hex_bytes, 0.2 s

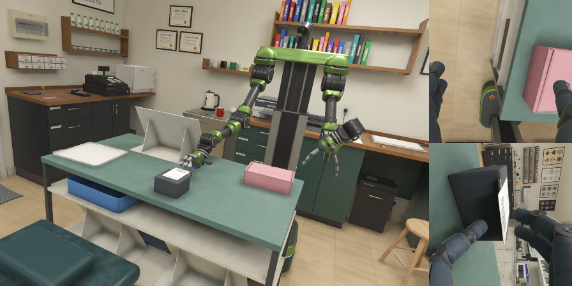R -81 504 1176, -47 14 -87, -6 -99 -12, 32, tips 0 -25 145, 12 24 146, -12 24 147. L 552 422 1176, -16 98 -7, -94 -13 32, 126, tips 0 75 146, 12 -74 147, -12 -74 147. Base. Camera 1439, 4 29 96, 99 -12 0

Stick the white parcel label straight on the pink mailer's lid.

7FB8178507FF8647F3BF48008008008008008008008008007FC8027FC800800800000800800800800800800800800800800800800
